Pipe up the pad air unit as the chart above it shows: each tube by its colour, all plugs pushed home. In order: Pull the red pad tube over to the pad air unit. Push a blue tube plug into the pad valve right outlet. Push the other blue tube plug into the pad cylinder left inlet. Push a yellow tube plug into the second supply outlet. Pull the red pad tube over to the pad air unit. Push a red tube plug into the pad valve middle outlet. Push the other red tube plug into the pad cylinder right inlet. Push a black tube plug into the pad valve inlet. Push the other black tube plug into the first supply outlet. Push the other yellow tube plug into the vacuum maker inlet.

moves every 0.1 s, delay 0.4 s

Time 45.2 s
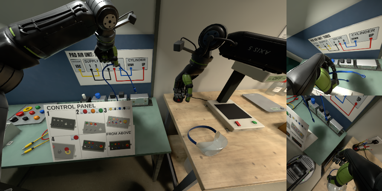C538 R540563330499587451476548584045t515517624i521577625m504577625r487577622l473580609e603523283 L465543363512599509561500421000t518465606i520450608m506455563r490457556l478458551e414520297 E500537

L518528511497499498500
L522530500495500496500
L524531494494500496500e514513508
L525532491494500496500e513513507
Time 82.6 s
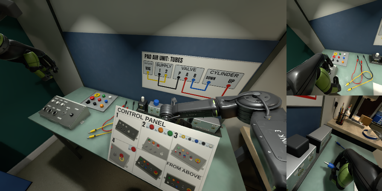C538 R558633336512596527592499461001t518534607i518556608m506545563r490543556l478542551e588554304 L415541334528596509533500406021t517478606i517428607m506456574r490460566l479461559e371533251 E500537

hold
hold
hold
R503499503
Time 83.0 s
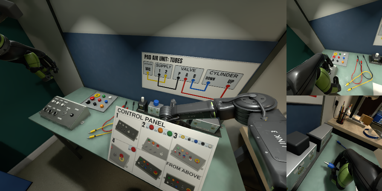C537 R558635337512595527592500461001t518534607i518557609m506545563r490543555l478542551e587556304 L415542334528596510533500406021t517478606i517428607m506456574r490460566l479461559e370533251 E500537

R505499509499499501500
R506499515498498501500
R508498518498499501500
R507498515498499501500
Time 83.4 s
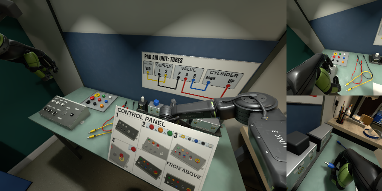C537 R558635337512595527592500461001t518534607i518557609m506545563r490543555l478542551e587556304 L415541334528596510533500406021t517478606i517428607m506456574r490460566l479461559e371534251 E500537

R506498511
R504499507
R503499506
R503500505
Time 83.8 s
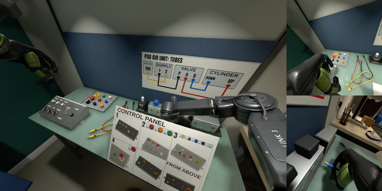C537 R561634344510596525593500462001t518534607i518557609m506545563r490543555l478542551e587556304 L415541334528596510533500406021t517478606i517428607m506456574r490460566l479461559e371534251 E500537

R503499504
R502499502
hold
hold
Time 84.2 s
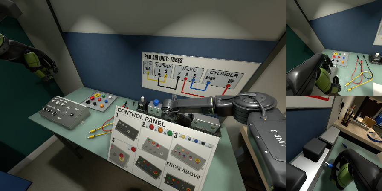C537 R562634347510597524593500463001t518534607i518557609m506545563r490543555l478542551e586556304 L415541334528596509533500406021t517478606i517428607m506456574r490460566l479461559e370534251 E500537

R502498501499500501500
R502498503497501501500
R503498505
R504499507
R504499508
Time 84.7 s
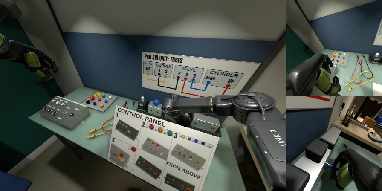C537 R562634348510597524593500463001t518534607i518557609m506545563r490543555l478542551e586556305 L415541334528596510533500406021t517478606i517428607m506456574r490460566l479461559e371534251 E500537

R505499508
R505499509
R505499510
Ri505479484
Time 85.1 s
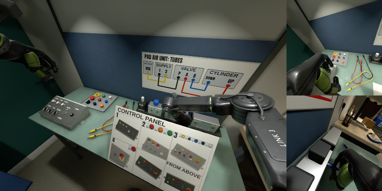C537 R563634350509597521593500462001t517534607i518557609m506545563r490543555l478542551e585556305 L415541334528596510533500406021t517478606i517428607m506456574r490460566l479461559e371534252 E500537

hold
hold
hold
R501499500
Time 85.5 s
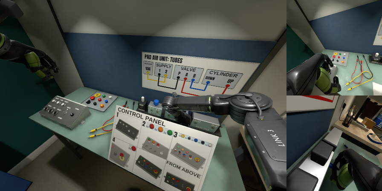C537 R564634353509597521593500462001t515535606i518557609m506545563r490543555l478542551e585556306 L415541334528595510533500406021t517478606i517428607m506456574r490460566l479461559e371533253 E500537

R500499497
R500500496
hold
hold
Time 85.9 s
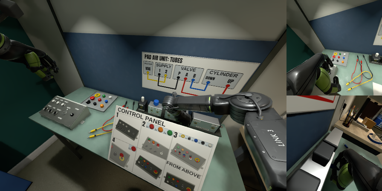C537 R564634353509597521593500462001t515535606i518557609m506545563r490543555l478542551e585556306 L415541334528596510533500406021t517478606i517428607m506456574r490460566l479461559e371533252 E500537

hold
Rt503516491i504483489
Rt501506498i501494497
Rt500499500i500501500
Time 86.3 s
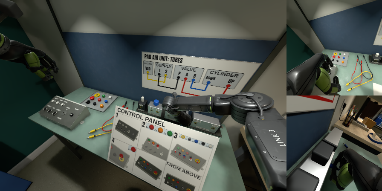C538 R563634351509597522593500462001t517535606i518557609m506545563r490543555l478542551e585556305 L415542334528596509533499406021t517478606i517428607m506456574r490460566l479461559e370533251 E500537

Rt500496501i500503500
Rt500495501i500505500
Rt499492501i499510499m500499505r500498504l500498504
Rt500494500i499507499m500498507r500499503l500499503
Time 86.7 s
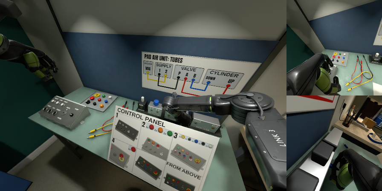C538 R563634351509597522593500462002t517534607i518557609m506545563r490543555l478542551e585556305 L415541334528596509533500406021t517478606i517428607m506456574r490460566l479461559e370534251 E500537

Rt500499499i499504499m500499508r500498507l501498506
R501498499t501502499i500500499m500500506r500499503
R501491499i500499500m500501504r500500502l500500503
R503484497500501501500r500500502l500500502
